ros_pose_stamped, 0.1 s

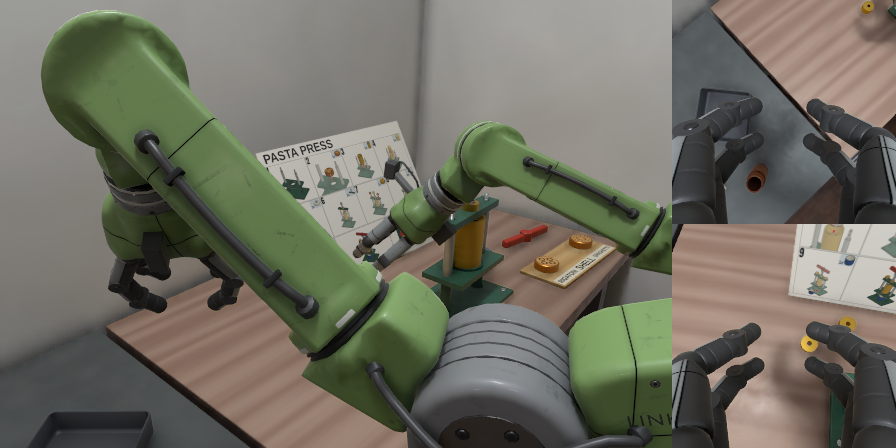R 600 -100 143, 65 10 -75, 16 -99 1, 39, tips 19 -27 146, 18 28 146, -18 28 146, -18 -28 146. L 543 270 260, 38 -34 -86, -67 -74 0, 38, tips 18 27 147, 18 -27 146, -18 -27 146, -18 27 146. Base. Camera 113 515 522, 63 -67 -39, -73 -68 0
right_pose: {position: {x: 0.5999, y: -0.1003, z: 0.1427}, orientation: {x: -0.933, y: -0.079, z: -0.350, w: 0.023}}
right_gripper: {position: 0.0391}
right_thumb: {thumb_x: 0.0185, thumb_y: -0.0274, thumb_z: 0.1462}
right_index: {index_x: 0.0184, index_y: 0.0276, index_z: 0.1461}
right_middle: {middle_x: -0.0184, middle_y: 0.0276, middle_z: 0.1461}
right_ring: {ring_x: -0.0184, ring_y: -0.0277, ring_z: 0.1462}
left_pose: {position: {x: 0.5433, y: 0.2700, z: 0.2596}, orientation: {x: 0.899, y: -0.346, z: 0.250, w: 0.095}}
left_gripper: {position: 0.0384}
left_thumb: {thumb_x: 0.0184, thumb_y: 0.0273, thumb_z: 0.1468}
left_index: {index_x: 0.0184, index_y: -0.0271, index_z: 0.1465}
left_middle: {middle_x: -0.0184, middle_y: -0.0271, middle_z: 0.1465}
left_ring: {ring_x: -0.0184, ring_y: 0.0271, ring_z: 0.1465}
base: {forward: 0.0000, left: 0.0000, turn_left: 0.000}

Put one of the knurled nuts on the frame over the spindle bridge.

right_pose: {position: {x: 0.6365, y: -0.1287, z: 0.1274}, orientation: {x: -0.927, y: -0.030, z: -0.375, w: 0.011}}
right_index: {index_x: 0.0184, index_y: 0.0278, index_z: 0.1458}
right_middle: {middle_x: -0.0184, middle_y: 0.0278, middle_z: 0.1458}
right_ring: {ring_x: -0.0184, ring_y: -0.0275, ring_z: 0.1466}
left_pose: {position: {x: 0.5431, y: 0.2702, z: 0.2596}, orientation: {x: 0.900, y: -0.346, z: 0.249, w: 0.095}}
left_gripper: {position: 0.0386}
left_index: {index_x: 0.0184, index_y: -0.0272, index_z: 0.1470}
left_middle: {middle_x: -0.0184, middle_y: -0.0272, middle_z: 0.1470}
left_ring: {ring_x: -0.0184, ring_y: 0.0272, ring_z: 0.1470}
base: {forward: 0.0000, left: -0.0001, turn_left: 0.000}
